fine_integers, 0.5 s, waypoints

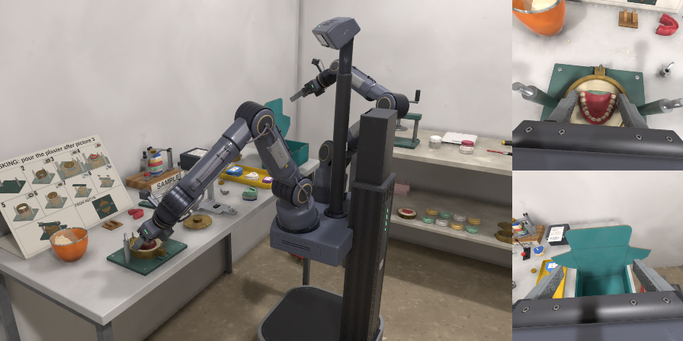R 273 -280 334, 82 0 -57, 0 -100 0, 110. L 332 631 42, 66 0 -76, 1 -100 1, 64. Base. Camera -522 1384 677, 49 -80 -35, -85 -52 -1
27319,-28036,33412,-27847,-25,-14495,11000,33247,63056,4187,29391,190,10971,6442,0,0,0

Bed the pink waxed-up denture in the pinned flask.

27334,-27993,33426,-27848,-22,-14490,11000,30926,62867,7283,29331,-52,10919,10536,-14,7,-2
